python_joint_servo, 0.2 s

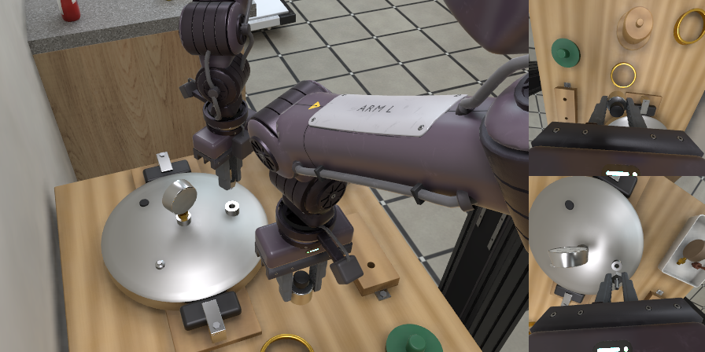R joints 78 11 -113 81 -63 -8 -156, 446 -20 142, 0 0 -100, -69 -72 0, 17. L joints 90 55 -125 117 -58 -15 -105, 358 235 182, 0 0 -100, 96 29 0, 33. Torso joints 944. Base. Camera 437 628 779, -6 -71 -70, -100 8 0
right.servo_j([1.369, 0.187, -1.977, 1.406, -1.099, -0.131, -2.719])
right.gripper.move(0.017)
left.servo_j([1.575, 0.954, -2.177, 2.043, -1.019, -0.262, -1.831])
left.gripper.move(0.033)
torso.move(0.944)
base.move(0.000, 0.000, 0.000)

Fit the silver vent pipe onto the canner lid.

right.servo_j([1.355, 0.158, -2.025, 1.356, -1.050, -0.105, -2.870])
right.gripper.move(0.000)
left.servo_j([1.576, 0.955, -2.176, 2.044, -1.021, -0.262, -1.831])
left.gripper.move(0.000)
